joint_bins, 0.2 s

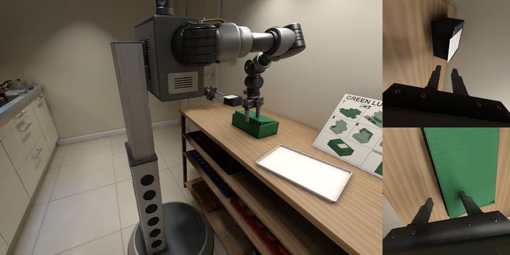R joints 93 3 -119 91 -61 -4 -93, 524 -52 108, 12 0 -99, 99 0 12, 66. L joints 62 59 -114 78 29 -5 -4, 656 455 95, 89 -26 -36, 34 -11 93, 26. Torso joints 869. Base. Camera -210 -781 499, 39 82 -42, 90 -43 -1

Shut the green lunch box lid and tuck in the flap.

123 125 127 113 128 144 118 152 121 126 135 116 133 137 145 61 128 128 128 128
